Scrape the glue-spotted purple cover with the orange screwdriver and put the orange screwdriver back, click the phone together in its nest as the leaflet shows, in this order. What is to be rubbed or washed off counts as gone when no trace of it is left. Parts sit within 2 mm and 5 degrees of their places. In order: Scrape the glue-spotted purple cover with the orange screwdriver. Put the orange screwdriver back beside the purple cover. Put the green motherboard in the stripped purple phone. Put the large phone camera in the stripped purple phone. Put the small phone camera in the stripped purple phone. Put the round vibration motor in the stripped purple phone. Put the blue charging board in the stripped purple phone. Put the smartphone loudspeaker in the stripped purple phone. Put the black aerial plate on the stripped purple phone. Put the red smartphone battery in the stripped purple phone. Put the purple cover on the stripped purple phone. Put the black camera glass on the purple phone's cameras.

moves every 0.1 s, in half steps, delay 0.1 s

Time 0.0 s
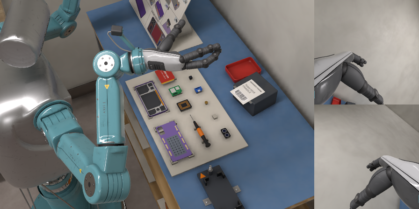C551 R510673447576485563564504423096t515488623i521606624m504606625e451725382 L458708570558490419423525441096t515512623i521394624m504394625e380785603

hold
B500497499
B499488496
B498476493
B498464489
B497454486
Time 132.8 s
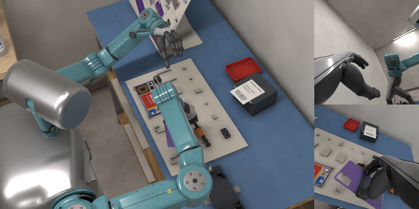C551 R492789476453585524588545512055t514512625i524580625m506583625e503754390 L492749506521543412458585532076t515499624i524408625m507408625e418786537

R522456497519532555500
R519460496519532555500
R518470495519532555500e504526468
R517478496519532555500
R515482497519534555500
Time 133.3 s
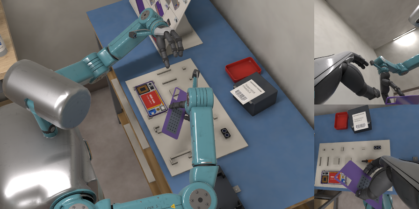C551 R497778476430547553557582501055t514512624i524580625m506583625e504761382 L492749506521543412458585532076t515499624i524408625m507408625e418786537

R512486496519534555500
R510488498519532555500
R509488496519532555500 L501500497t500496500i500502500m500503500
R508486497519532555500 L502504492t500494500i500504500m500505500
R508486497520532554500 L505510482i500505500m500505500
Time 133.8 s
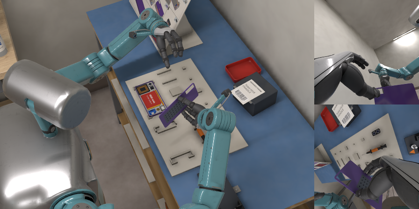C551 R500773476436505576514599505055t514512624i524580625m506583625e503771376 L493749506521543412459585532073t515497624i524409625m507409625e418786537

R506486498520532554500 L507516468t500498500i500501500m500501500
R507486500519532555500 L509520457t500492500i500503500m500504500
R506486501518530553500 L511522449t500499500i500502500m500501500
R503488501516528547500 L510526444t500494500i500503500m500504500e497520485
R502490499512522535500 L510526447t500503500i500501500m500499500
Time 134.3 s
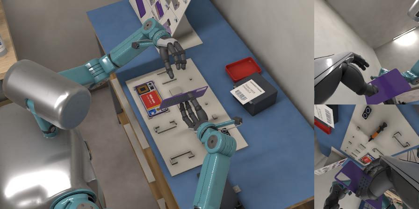C551 R502768477468466588469592524055t514512624i524580625m506583625e497786368 L495754495521543412458585532061t515490624i524414625m507414625e418790534

R500492500509514523500 L509522453i500499500m500499500
R501496502505506511500 L507518464i500499500
R501500502502502503500 L505512475
L502506489
hold
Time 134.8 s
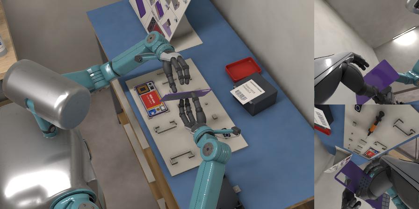C551 R503766477482458589459585532055t514512624i524580625m506583625e493791366 L497759485521543412458585532064t515492624i524414625m507414625e418794530

L500500500
hold
L502500499
L503504493
L503508486501504497500
L504512481
L505512479499504496500
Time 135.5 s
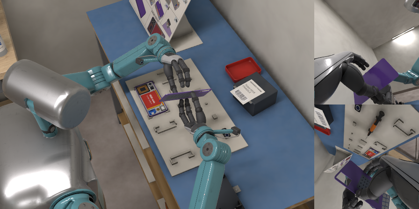C551 R503766477481458589459585532055t514512624i524580625m506583625e493791366 L497760483520543412460586533064t515492624i524414625m507414625e419795528

L503508483
L500504490
L501502497
hold
hold
L501502497501500502500
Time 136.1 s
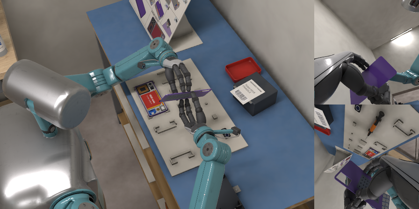C551 R503766477481458589459585532055t514512624i524580625m506583625e493791366 L498762480519542412462586533064t515493624i524414625m507414625e420796527

L501500497503500501500
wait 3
Lt500494500
hold
hold
Lt500495500
hold
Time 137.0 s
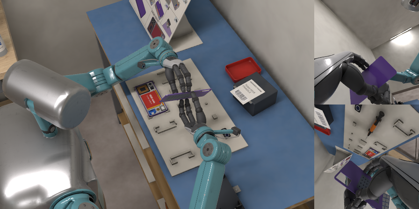C551 R503766477481458589459585532055t514512624i524580625m506583625e493791366 L498762480519544412461586534059t515487624i524413625m507414625e420796527

Lt500496500
Lt500496500
hold
Li500502500m500503500
Lt501494500i500504500m500504500
hold
Lt501493499
Lt501492499i500503500m500504499
Lt501491499i500504500
R498500501 Lt501490499m500504499
Lt501489499i499504500m500505500
Lt500488499
Lt500487499i499504500m499506500
Lt501486498
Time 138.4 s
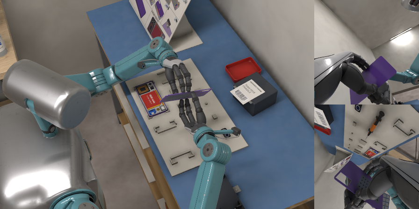C551 R503766476481457589459585532055t514512624i524580625m506583625e493791365 L498762480519543412462586534055t515486624i523417625m506415625e420796527

Lt501485498i500505500m500507499
hold
Lt501483498i500506500m500508499
Lt501482497m500509499
Lt501481497i499507500
Lt501479496m499510498
hold
Lt501477496i500508499m500511498
hold
Lt502475495i500510499m500512498
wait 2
R498502501
R499502498
Rt503518498i499494500m500493499
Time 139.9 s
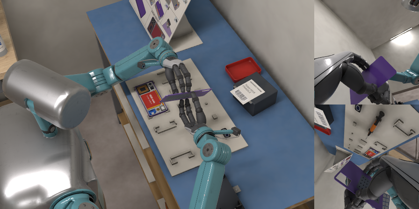C551 R503766476481457589459585532055t514512624i524580625m506583625e493792365 L498762480519543412461586534055t515486625i524417625m507415625e420796527

Rt502502500i499505500m500502500
Rt501491500i500512500m500509500
Rt501489500i500513500m500510500 L500500500
Rt501488500i500508500
Rt501491499m500502500
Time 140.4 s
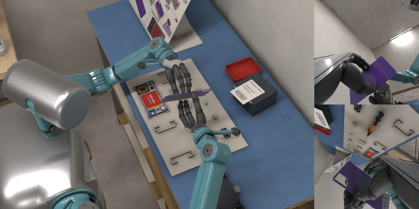C551 R503766476481458589459585532073t515504625i524591625m507591625e493791365 L498762480519544412461586534055t514486625i524417625m507414625e420796527

Rt501497499
Rt500501500
R501502497t500503500
R501502494
R501502494
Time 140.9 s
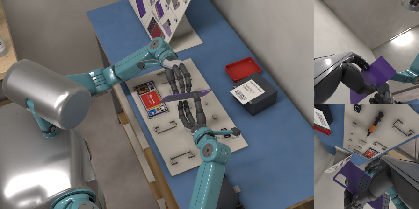C551 R503766476481458589459585532077t515501624i524592625m507592625e493791365 L498762480519544412462586534055t514486625i524417625m507414625e420796527

hold
hold
hold
R503504491 L499496506t502478496i499508500m499511498
R505510479 L498494511t502481497i499507500m499510499
R508514465 L495494521501498502500t502483497i499506499m499509498
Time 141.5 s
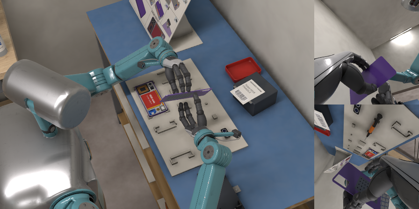C551 R504768473481458589459585532076t515501624i524592625m507592625e492792363 L498761481519544412462586534055t514485624i523417626m507414626e420795528

R511514453 L489496530503494505500t502485498i500505500m500508499
R516510443 L481506535508486512500t502486498
R518504439 L474520540514476520500i500504500m500507499
R522500436 L466534543521466527500t502487499
R523498435 L460544545524460532500e392466562
